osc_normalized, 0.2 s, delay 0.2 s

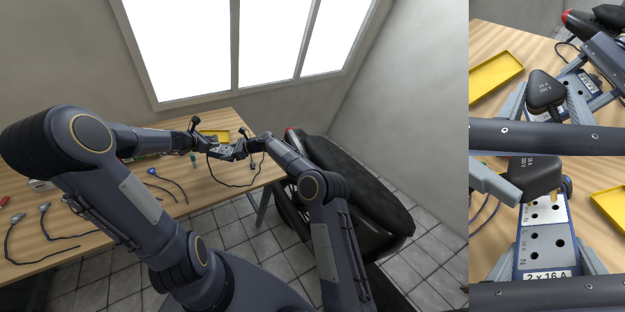R 517 343 119, -18 84 -51, 98 21 -1, 70. L 493 387 194, 82 -17 -55, -28 -95 -12, 50. Camera 44 40 672, 62 33 -72, 47 -88 0

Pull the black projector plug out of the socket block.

[0.000, 0.000, 0.000, 0.000, 0.000, 0.000, -0.09, -0.002, 0.002, 0.000, 0.000, 0.000, 0.000, 0.26]
